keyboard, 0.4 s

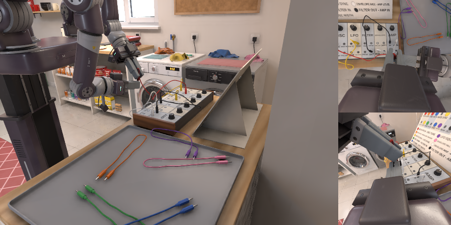R -141 264 851, 67 21 71, 72 1 -69, 2. L -129 224 855, 47 76 -44, -68 0 -73, 12. Base. Camera 1286, -1 42 91, 100 3 0

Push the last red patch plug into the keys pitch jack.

R> z15 L> d2 w1 x12
